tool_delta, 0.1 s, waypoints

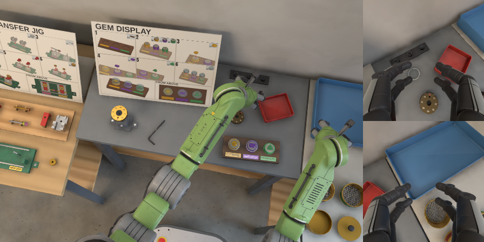R 503 1196 330, 38 82 43, 75 0 -66, 50, tips 18 -33 147, 18 33 147, -18 33 147, -18 -33 147. L 243 1214 494, 41 81 43, 73 0 -69, 49, tips 18 32 147, 18 -32 147, -18 -32 147, -18 32 147. Base. Camera 1301, 0 95 30, 100 0 0

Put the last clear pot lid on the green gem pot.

R500500500500501499499t500500500i500500500m500500500r500500500 L499469532502502498501t500500500i500500500m500500500r500500500 B500500500
